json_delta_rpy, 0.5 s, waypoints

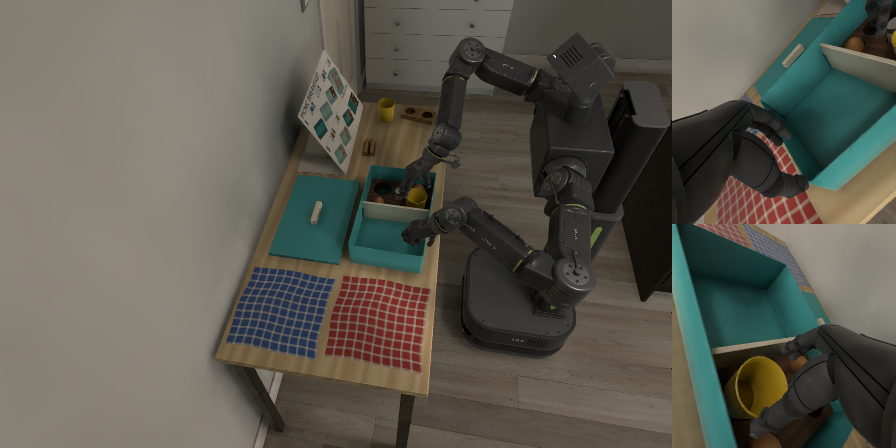R 472 104 109, 1 1 -100, 82 57 1, 78, tips 13 -7 104, 20 84 106, 5 84 106, -8 34 49, -18 34 45. L 442 341 146, 0 0 -100, -99 14 0, 44, tips 13 -11 105, 20 -68 105, 6 -68 105, -9 -34 55, -18 -33 49. Base. Camera 436 1162 1229, 19 -61 -77, -98 -20 -7

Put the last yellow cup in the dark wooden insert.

{"right": {"position": {"x": 53.8, "y": -132.7, "z": 13.1}, "rotation": {"roll": -6.0, "pitch": -3.8, "yaw": -31.5}, "grip": 1.00, "thumb": {"thumb_x": 0.1, "thumb_y": -2.5, "thumb_z": -0.7}, "index": {"index_x": 0.0, "index_y": 4.0, "index_z": -1.0}, "middle": {"middle_x": 0.0, "middle_y": 4.7, "middle_z": -0.2}, "ring": {"ring_x": 0.0, "ring_y": -0.2, "ring_z": 5.9}, "little": {"little_x": 0.7, "little_y": -0.3, "little_z": 3.5}}, "left": {"position": {"x": 0.3, "y": 0.2, "z": -0.1}, "thumb": {"thumb_x": 0.1, "thumb_y": -0.1, "thumb_z": 0.0}, "index": {"index_x": 0.0, "index_y": -0.1, "index_z": 0.0}, "little": {"little_x": 0.3, "little_y": -0.1, "little_z": -0.7}}, "base": {"forward": 0.0, "left": 0.1, "turn_left": 0.0}}
